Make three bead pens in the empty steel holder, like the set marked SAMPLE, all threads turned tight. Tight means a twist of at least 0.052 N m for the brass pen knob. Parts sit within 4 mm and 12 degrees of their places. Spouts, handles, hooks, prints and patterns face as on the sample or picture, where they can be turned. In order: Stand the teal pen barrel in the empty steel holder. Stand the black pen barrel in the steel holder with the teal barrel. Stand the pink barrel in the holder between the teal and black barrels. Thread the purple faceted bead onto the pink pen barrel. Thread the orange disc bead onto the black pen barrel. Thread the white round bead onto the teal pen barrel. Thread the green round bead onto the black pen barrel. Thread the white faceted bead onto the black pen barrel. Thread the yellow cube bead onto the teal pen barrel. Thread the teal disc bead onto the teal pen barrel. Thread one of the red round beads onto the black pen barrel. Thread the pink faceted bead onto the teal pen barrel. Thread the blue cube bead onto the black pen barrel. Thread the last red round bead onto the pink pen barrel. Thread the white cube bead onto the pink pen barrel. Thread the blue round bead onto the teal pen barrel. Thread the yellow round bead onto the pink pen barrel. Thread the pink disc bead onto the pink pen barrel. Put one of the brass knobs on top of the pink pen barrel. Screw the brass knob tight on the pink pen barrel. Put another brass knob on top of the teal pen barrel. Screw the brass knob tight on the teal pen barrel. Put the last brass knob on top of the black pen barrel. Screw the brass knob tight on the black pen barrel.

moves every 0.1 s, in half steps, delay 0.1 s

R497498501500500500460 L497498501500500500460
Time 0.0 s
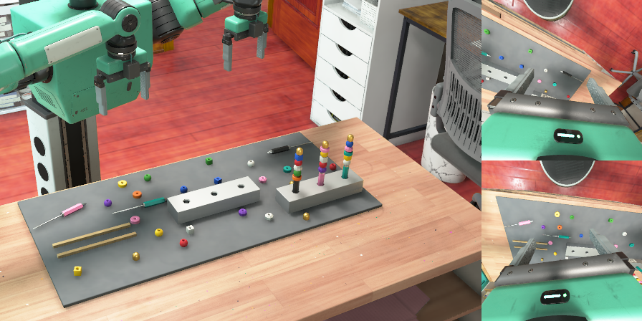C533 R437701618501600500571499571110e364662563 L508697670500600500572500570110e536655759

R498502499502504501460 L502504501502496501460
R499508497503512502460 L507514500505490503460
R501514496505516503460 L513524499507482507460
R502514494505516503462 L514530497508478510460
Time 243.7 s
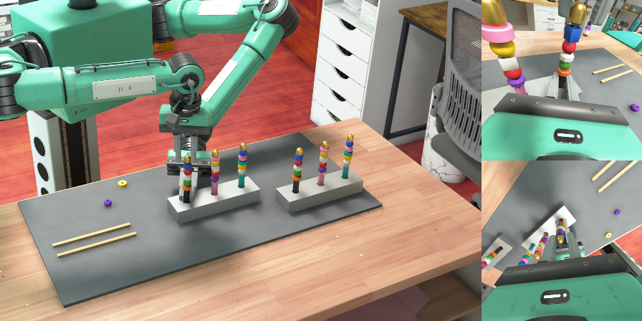C533 R476718588502600500400502493023e385668565 L475745584497530405400501504013e527671691

R499498502499390502500e505520496
R499498502500390500500
R501498503500390500500e505518496
R501498503498392499496
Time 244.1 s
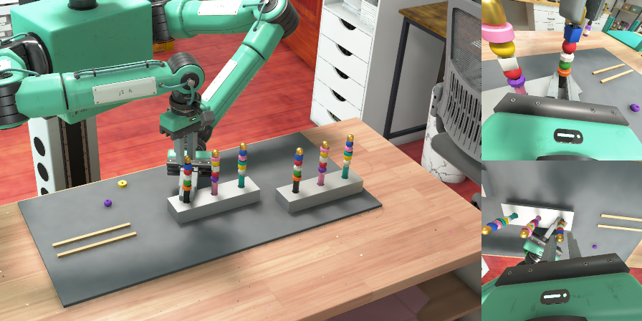C533 R476718587502600500437501422023e385672563 L475745584497530405400501504013e527671691

R501498503498406499500
R499500502500428500500e506512499
R499498502500458500500
R501498503
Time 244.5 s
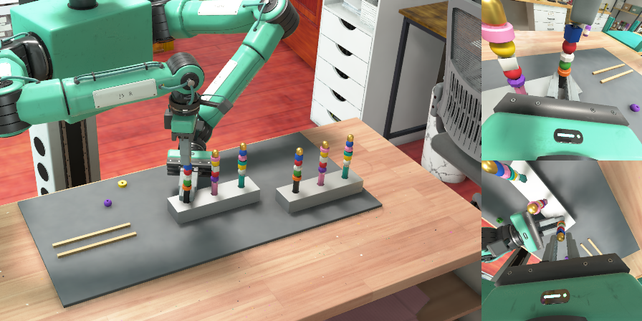C533 R476718587502600500500500400019e386675563 L475745584497530405400500503013e527671691

hold
R501498503500500500481
hold
hold
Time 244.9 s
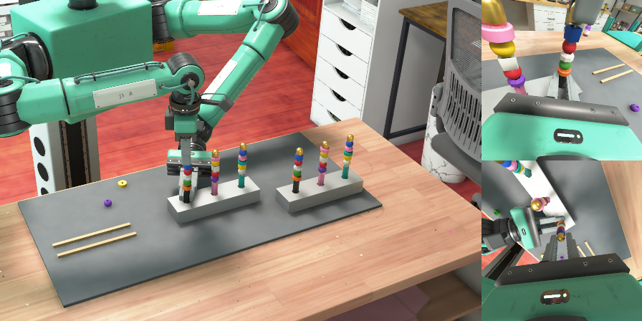C533 R476718588502600501507500400016e386675563 L475745584497530405400500503013e527671691

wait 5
R501498503
hold
hold
R501500503500528500500
R501500503500560500500
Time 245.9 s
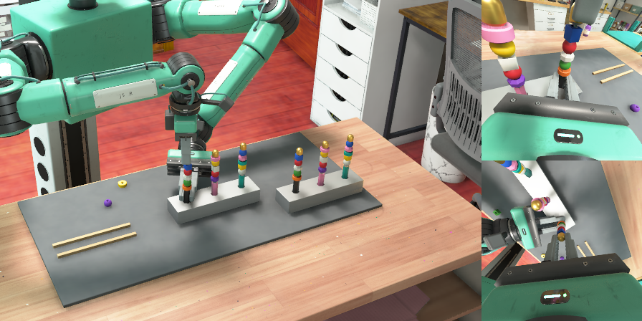C533 R476718588502600500505500400014e386675563 L475745584497530405400500503013e527671691

R501500503500586500500e502488504
R499502502500600500500
R499502502500608500500e499484504
R499502502500612500500
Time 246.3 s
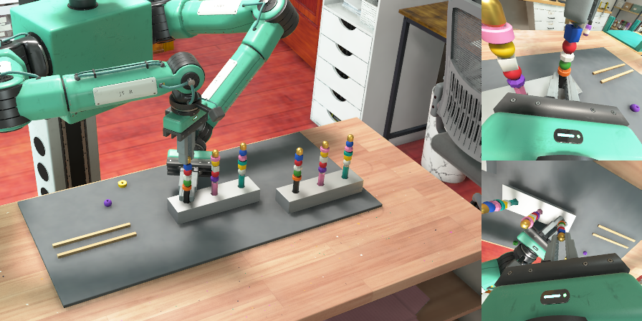C533 R476718588502600500442501418014e386672563 L475745584497531405400500503013e527670691

R499502502500610500500e501484506
R499502502500610500500
R499502502500612500500e501484506
R499502502502610501500
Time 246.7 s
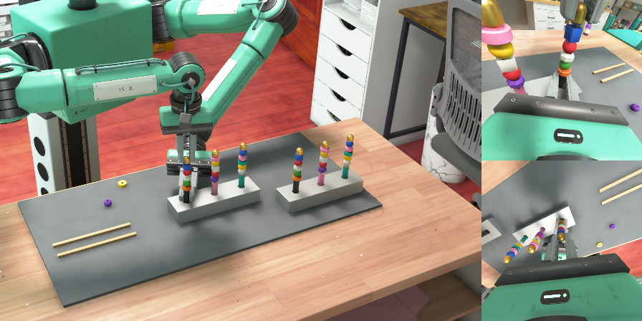C533 R476718588502600499401501487014e385669564 L475745584497531405400501504013e526670691

R499504502502610501500e501484506
R499504502500610500500
R499504502500610500500e502480508
R499502502500612500500
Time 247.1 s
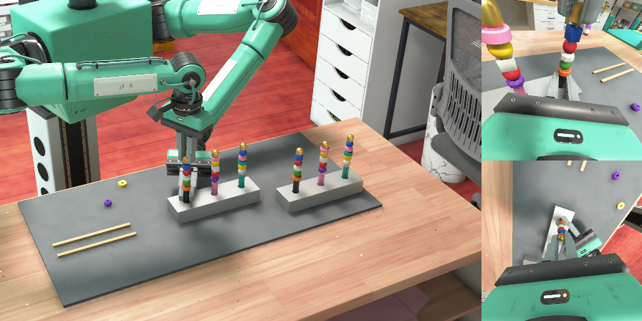C533 R476718588501600499423501563014e385664566 L475745584497530405400502504013e526670691

R498502503500612500500e502480508
R498504503500610500500
R498504503501610498500e503480509
R498502503502610501500
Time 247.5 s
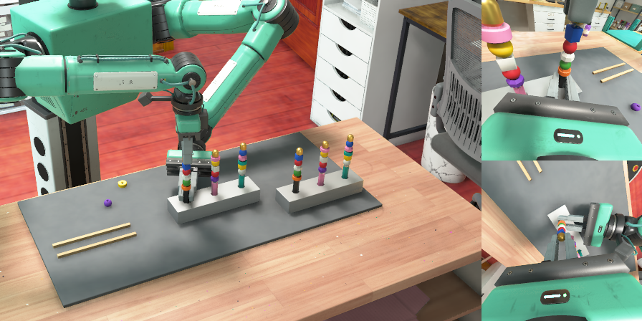C533 R476718588501600500494500600014e385659568 L475745584497529404400502504013e527670691

R498504503502610501500e504476512
R498504503500610500500
R498504506500610500500e503476514
R498504506502610501500
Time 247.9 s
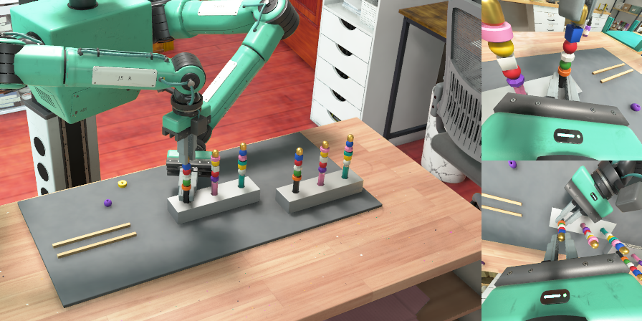C533 R476718588501600500569499572014e385654570 L475745584497529404400502504013e527671691

R499504504502610501500e506474516
R499504504500610500500
R500504507500610500500e506472519
R500504507501610498500
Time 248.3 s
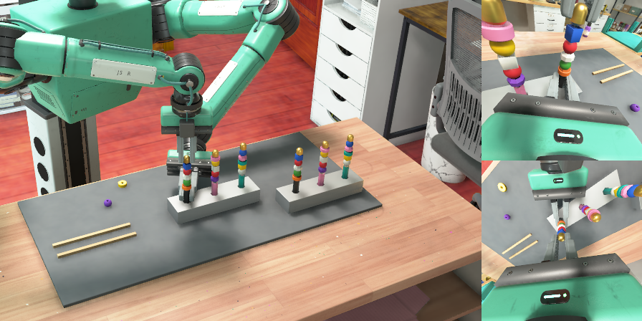C533 R476718587501600500600499499014e385648574 L475745584497529404400501503013e527671691

R501504506501610498500e507470525
R501504506501608498500
R501504506500594500500
R502504504500572500500e511480520
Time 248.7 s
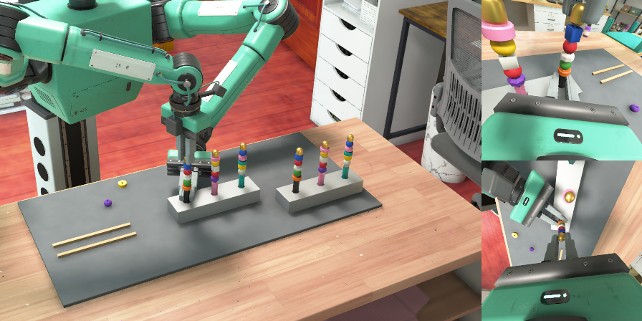C533 R476718588502600500568499427014e386641579 L475745584497529404400500503013e528672691

R502502504501540498500
R502502504501514498500
hold
hold
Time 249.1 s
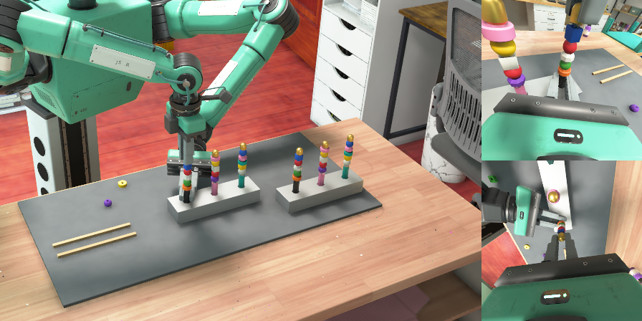C533 R476718588502600500548500412014e386637582 L475745584497529405400500503013e527671691

R502502504500470500510
R504502505500440500508
R502502504500414500500e500530478
R499498504499398497500
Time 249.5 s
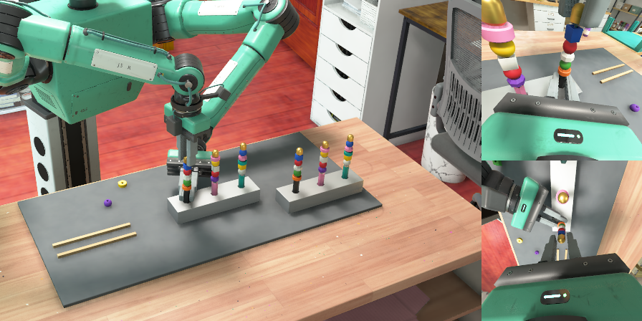C533 R477719588501600501571500429022e386640580 L475745584497530405400500504013e527671691

R498496503498390499500e498534474
R498496503500390500500
R499498504500390500500e505534479
R501498503500390500500
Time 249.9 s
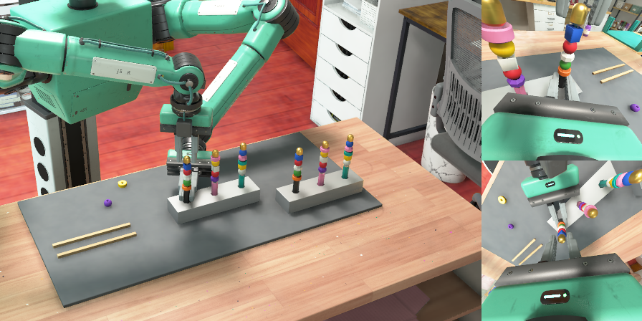C533 R476719588501600501600499503022e385646575 L475745584497530405400501504013e527671691

R501498503500390500500e506532485
R499498502500390500500
R498498503500390500500e505530486
R498498503498390499500
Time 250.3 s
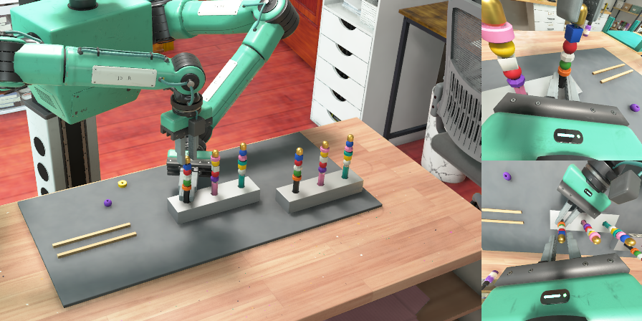C533 R476718588501600501566498575022e385653571 L475745584497530405400501504013e527671691

R499498504497390501500e505526489
R499500504499390502500
R499500502500390500500e507526490
R499500502500390500500
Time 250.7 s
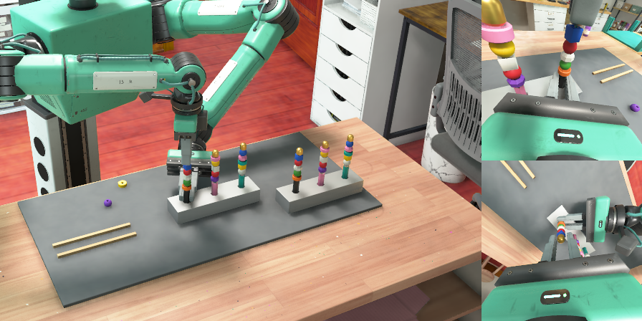C533 R476718588500600500490500600022e385659568 L475745584497530405400501504013e527671691

R499498502498390499500e504524491
R499500502500390500500
R499498502500390500500e505522493
R501498503500390500500
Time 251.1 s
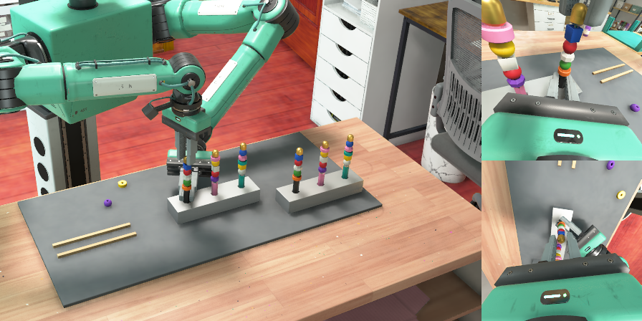C533 R476719588501600500420501561022e385664566 L475745584497530405400501504013e527671691

R499498502498390499500e506520495
R499500502498390499500
R501498503498390499500e508520496
R501498503500390500500
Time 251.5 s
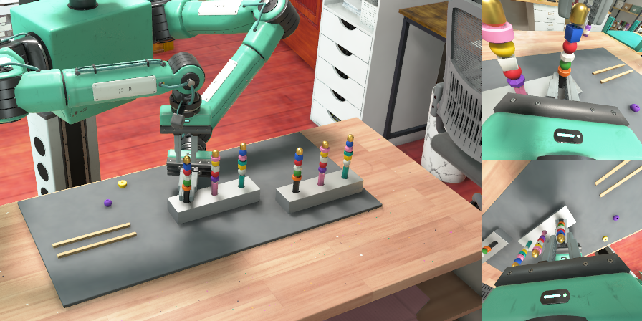C533 R476719588502600500401502483022e385668564 L475745584497530405400501503013e527671691

R501498503500390500500e505518496
R499500502498390499500
R499498502498388499500e505518496
R501498503500392500497
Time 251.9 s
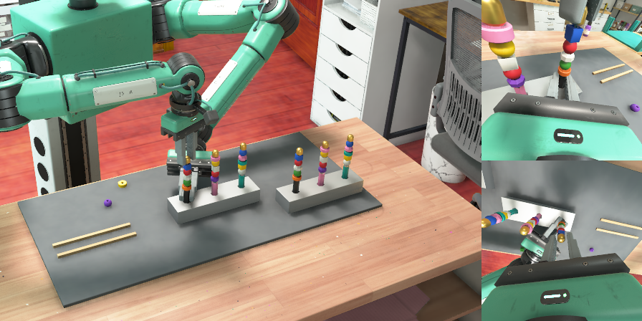C533 R476719587502600500445501416022e385672563 L475745584497530405400501504013e527671691

R501498503500408500500
R501500503500428500500e506512499
R499498502498458499500
hold
